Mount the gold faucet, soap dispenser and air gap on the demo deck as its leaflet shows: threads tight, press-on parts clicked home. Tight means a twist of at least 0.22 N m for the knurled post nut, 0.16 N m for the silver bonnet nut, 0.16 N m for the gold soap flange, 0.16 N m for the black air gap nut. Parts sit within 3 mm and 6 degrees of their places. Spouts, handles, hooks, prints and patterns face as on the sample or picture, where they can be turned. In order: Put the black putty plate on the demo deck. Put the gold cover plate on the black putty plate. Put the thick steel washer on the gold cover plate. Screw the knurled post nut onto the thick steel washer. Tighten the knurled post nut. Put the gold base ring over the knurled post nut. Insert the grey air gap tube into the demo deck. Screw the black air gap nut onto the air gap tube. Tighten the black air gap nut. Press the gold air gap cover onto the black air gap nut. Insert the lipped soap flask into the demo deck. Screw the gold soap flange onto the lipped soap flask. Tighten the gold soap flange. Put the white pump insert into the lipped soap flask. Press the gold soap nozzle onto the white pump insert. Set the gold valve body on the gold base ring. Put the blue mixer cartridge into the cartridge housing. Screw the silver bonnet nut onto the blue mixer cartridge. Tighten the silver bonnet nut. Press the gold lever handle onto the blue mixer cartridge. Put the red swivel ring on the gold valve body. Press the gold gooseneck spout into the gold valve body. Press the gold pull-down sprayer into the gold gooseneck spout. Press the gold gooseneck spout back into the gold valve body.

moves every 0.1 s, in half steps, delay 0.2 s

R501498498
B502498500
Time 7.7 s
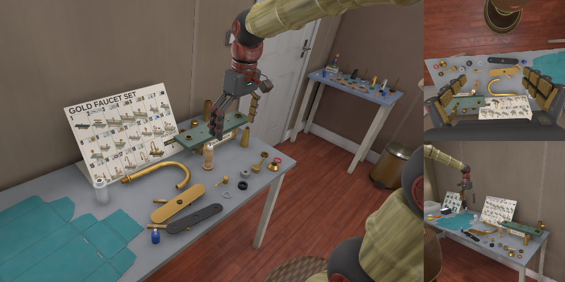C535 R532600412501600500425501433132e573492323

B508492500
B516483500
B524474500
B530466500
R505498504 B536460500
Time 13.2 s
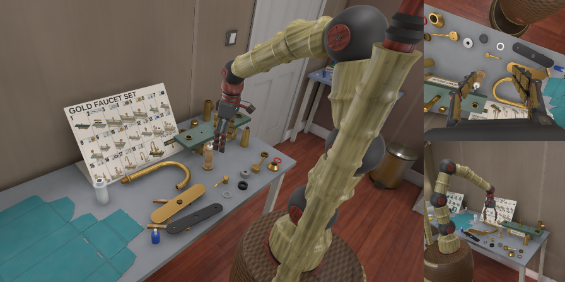C535 R532647457500600497463497407080e579524382

R482544443497462503500
R485544443496462502500
R485544443497462503500
R485544443496460505500
R485542443496460505500
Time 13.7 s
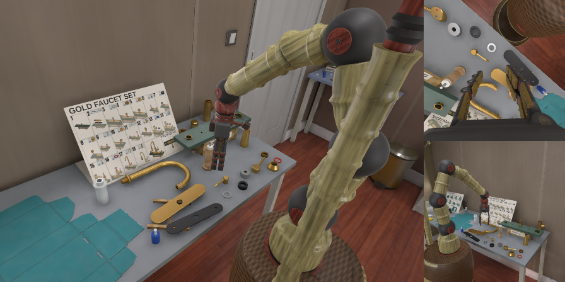C535 R526661441500600495499495400060e578525381

R483542445496462505500
R483542445497462503500
R485544443497462503500
R486544444496462505500
R485540449496464505500
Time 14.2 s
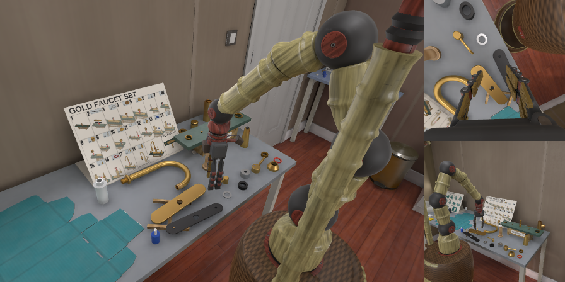C535 R521672427500600492534493406060e574526382

R487538453497466503500
R489530460497470503500
R491524467497478503500
R495514478497486503500
R499508486499490502500
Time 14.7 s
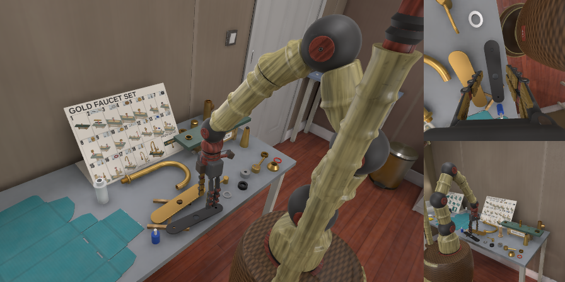C535 R518681416500600490557492418060e568529384

hold
R501500498
hold
hold
hold
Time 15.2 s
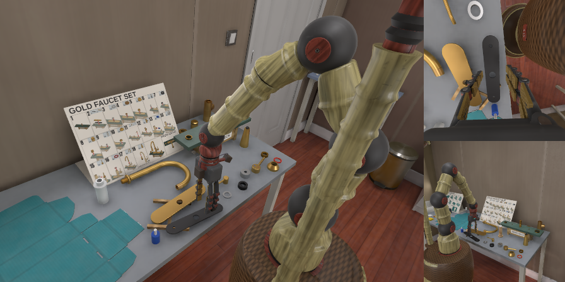C535 R517682415500599490559492420060e567529384

hold
hold
hold
R503496500
R506494499
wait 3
R498506499
R496516499
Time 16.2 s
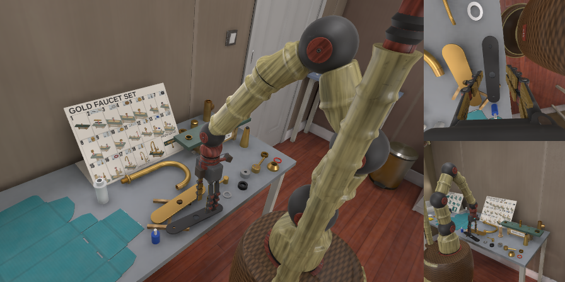C535 R518682415500599490559492420060e568529384

R496532499
R497544500
R500548500
R503542500500500500483
R503528500
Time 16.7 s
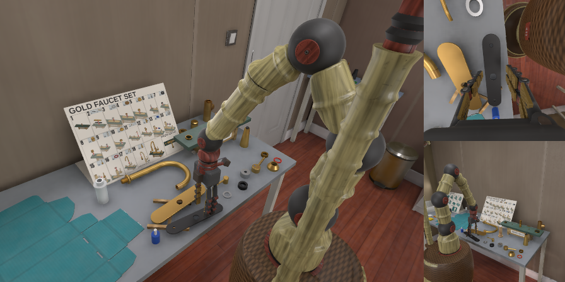C535 R516691415501599490559491420060e560533389

R503516500
hold
R502500501
hold
R502498501499500502490
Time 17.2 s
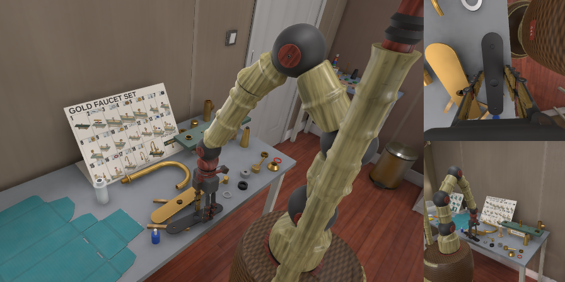C535 R516696415501599490560491420049e557535391

R503498500499500502490
hold
R501498498
hold
hold
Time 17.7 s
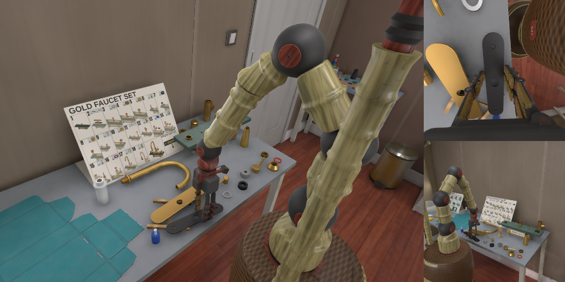C535 R516696415500599490560491420049e557535391

hold
R503486500
R503472503
R504448511
R506432524
R510426550501498498500
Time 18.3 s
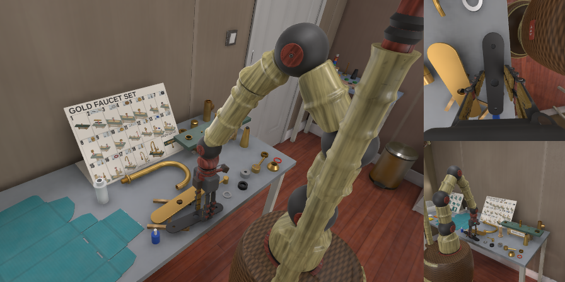C535 R516691416500599489560491420048e561533389

R514432577503496500500
R515444595503496500500
R515452604504496498500
R517454605506496499500
R517452605506496499500
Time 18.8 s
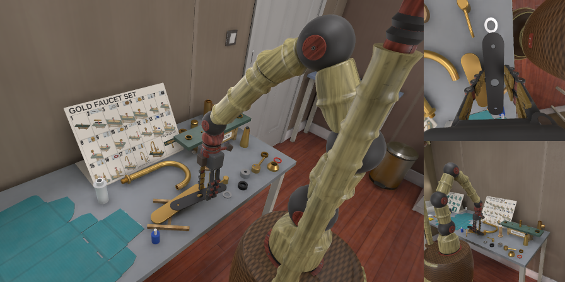C535 R520675435500600490561492421048e568529389

R518446601506496499500
R516444599506496499500
R516440599
R516442599504496501500
R514448602
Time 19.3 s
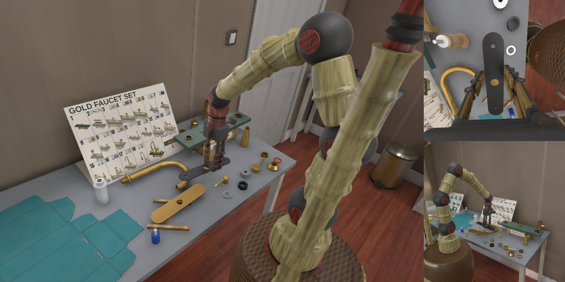C535 R523664458500600493564495423048e570529395

R514456605503498500500
R514466608504498498500
R513472610
R513478610504498501500
R512478611504496501500
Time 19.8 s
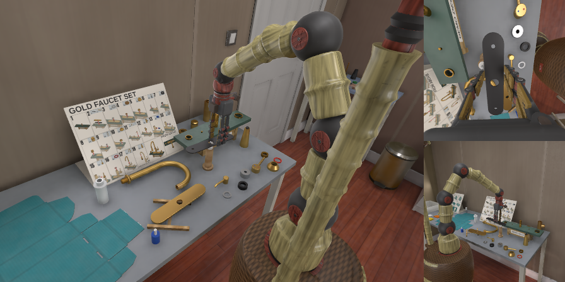C535 R527653485500600495566496425048e568532408

R510478610
R509474609504498501500
R510474607504498501500
R510476607506496499500
R513488604506496499500
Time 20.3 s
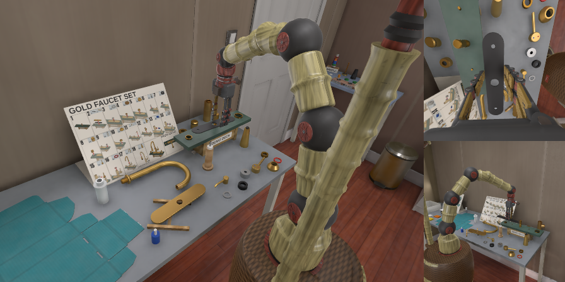C535 R530648514500600497567498426048e566540426

R512502595
R513516576504498501500
R510520557
R508516535
R505510519
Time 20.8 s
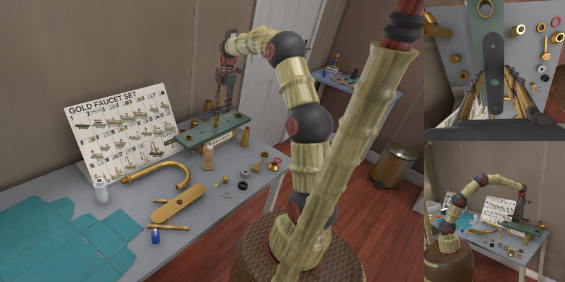C535 R534649539500600499569499428048e565551442

hold
hold
R500496497
hold
hold
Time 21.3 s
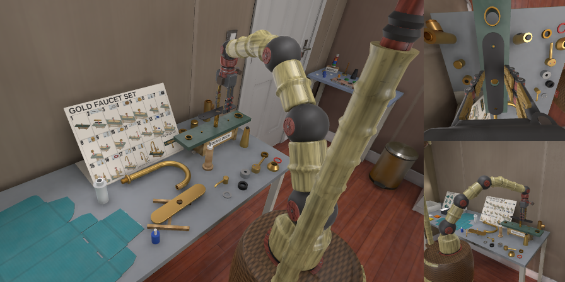C535 R535651542500600500569500428048e565553444

hold
hold
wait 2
R498494493
hold
hold
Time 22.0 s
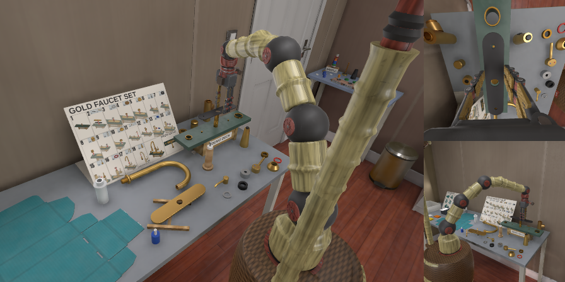C535 R535651542500600500569500428048e565553444

hold
hold
R497502495501498498500
R496506492
R496510492
R498514496501500498500
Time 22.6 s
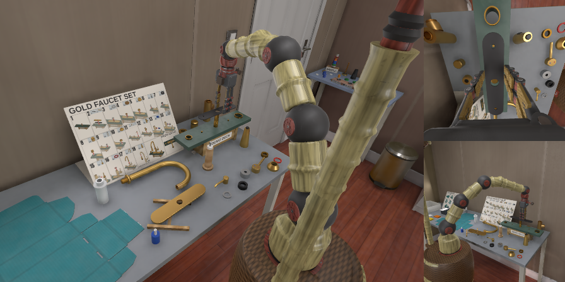C535 R534651541500600500570500428048e564553443

R500528497
R500542497
R499556494
R498552496
R499546494
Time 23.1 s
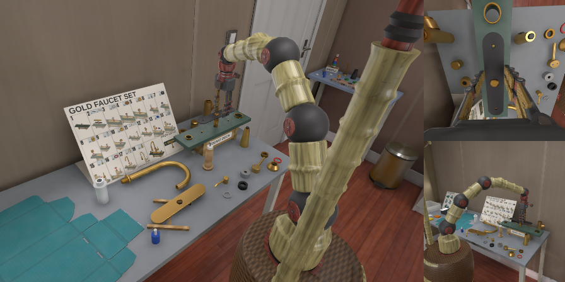C535 R534660541502600501570499428048e563555445

R499540494
R499528494
R498520496
R498512496
R499510494
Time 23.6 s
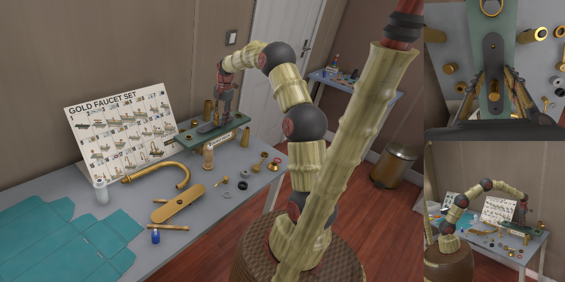C535 R534670541501600501570500428049e562558447

hold
R499500494
hold
hold
R498498496500500500515
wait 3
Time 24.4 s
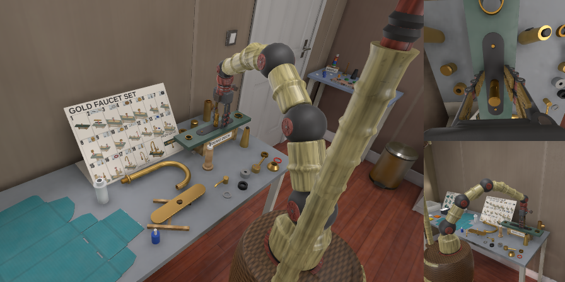C535 R534672541501600501570500428048e562559448

hold
hold
hold
R501496496500500500500
hold
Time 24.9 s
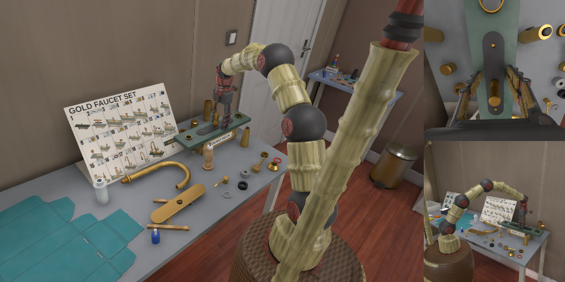C535 R534672541501600501570500428064e562559448

R500496497
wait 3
R500482497
R500466497500500500505
R498438496
R498418490
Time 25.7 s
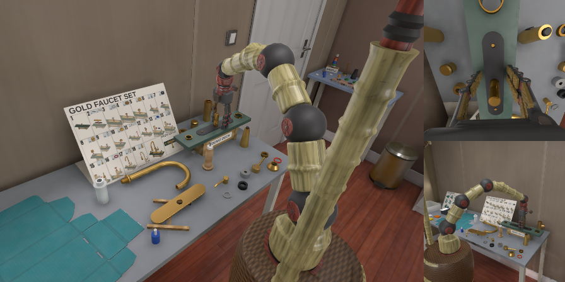C535 R534670541501600501570499428064e562558447

R493402484
R488404474503500500500
R479430459504500501500
R473458441504500501500
R468488419504500501500
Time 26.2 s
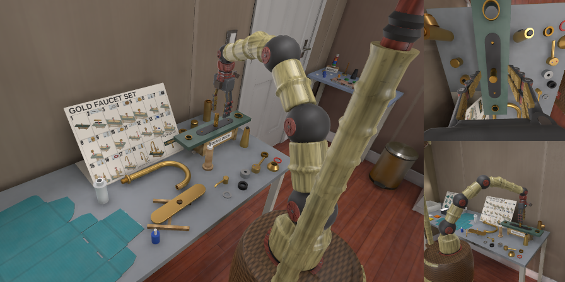C535 R531649536501600503570501428069e563549438

R465506404
R466514391503500500500
R468514388
R470512386
R471514385
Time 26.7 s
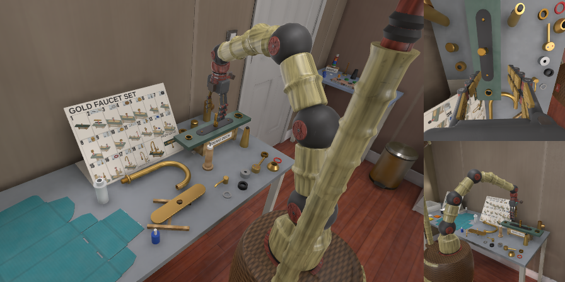C535 R523650516501600506570504428069e563538420

R471516388
R473520389
R471526390
R470530392500500500500
R469534394
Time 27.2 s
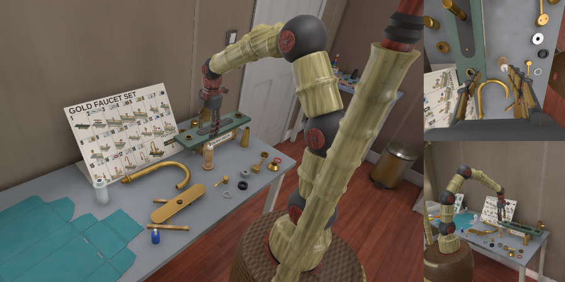C535 R515655487501600507570504428069e564532404

R469538396
R469540396500500500500
R469540396
R469538396502500501500
R471536398
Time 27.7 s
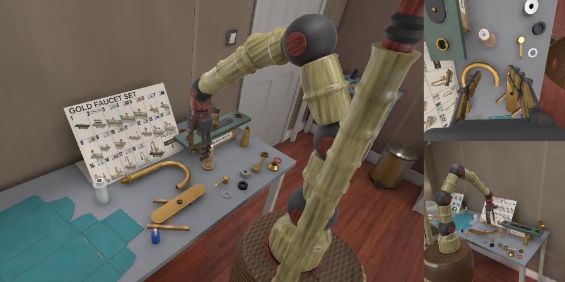C535 R506665460502600508570505429069e562531394

R471536400500500503500
R473534407500500503500
R477530421502500501500
R484522438
R489512457
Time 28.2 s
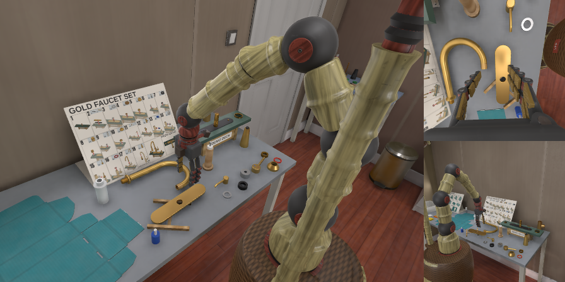C535 R498674435501599511570507429069e559531386

R495508475499500502500
R498502490
hold
hold
hold
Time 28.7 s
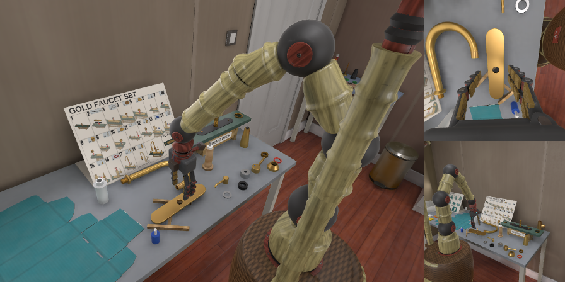C535 R495678427501599511570508429069e558532385

hold
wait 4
R504498501
hold
hold
hold
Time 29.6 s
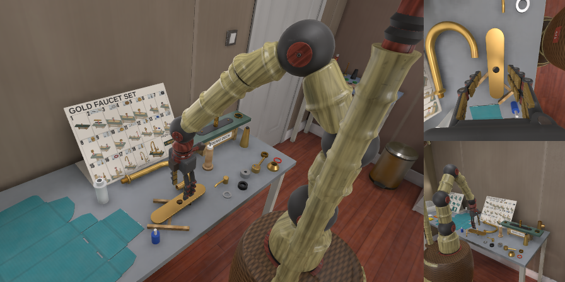C535 R495678427500599511570508429069e558532385

R503506503
R505520504
R507540504
R506554502
R504556501
R503548500500502500480e459522521
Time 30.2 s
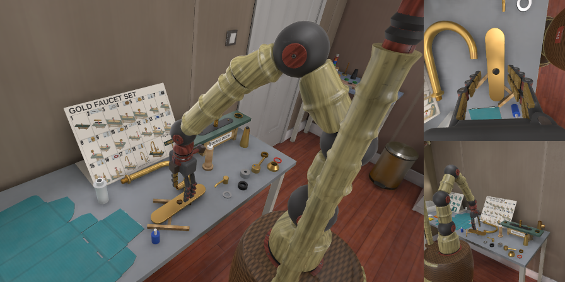C535 R496686428501599511570507429069e553535388

R504534498e469516516
R503520500502500501500e478512511
Re489508504
R503498500
hold
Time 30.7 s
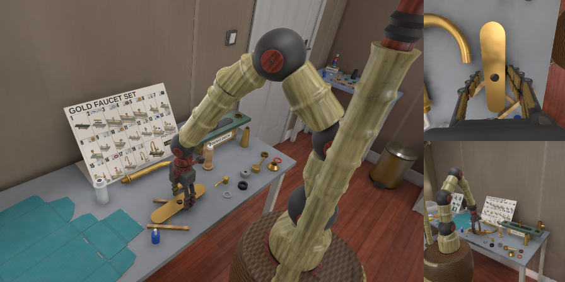C535 R496694428501599511569508428059e547538391

R503496500500500500490
R503496500500500500490
R503496500500500500490
hold
hold
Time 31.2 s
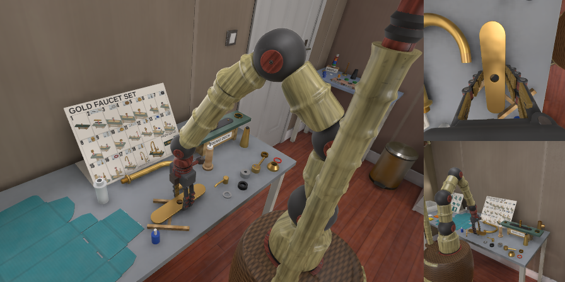C535 R496694428501599511569508428055e547538391

hold
R503486500
R502470501
R503442505
R508420515
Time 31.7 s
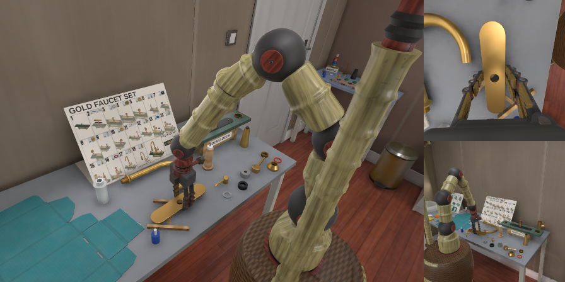C535 R496693428501599511569508428055e549537390

R516406534
R522404555
R527412574
R531424585
R531434594
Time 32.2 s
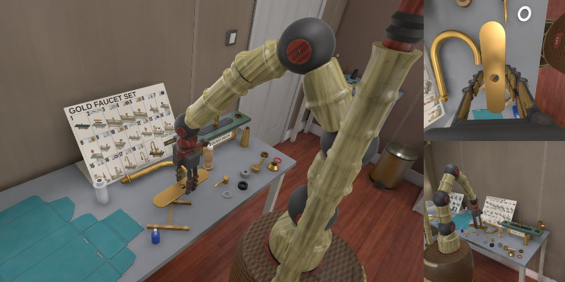C535 R499673436500599511569508428055e562529386

R533442598
R534446601
R532450602
R531456606
R530462608500500500500
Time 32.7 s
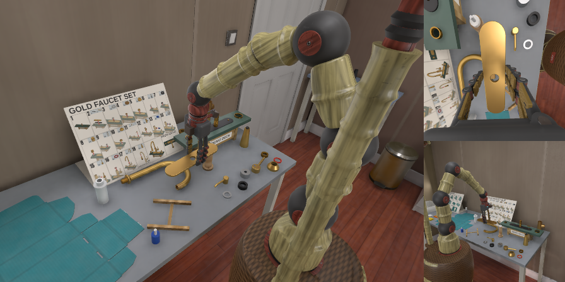C535 R508656462501599511569507428055e567528391

R531470609
R533474611500500500500
R533480611498500499500
R532480612
R532484612497500500500
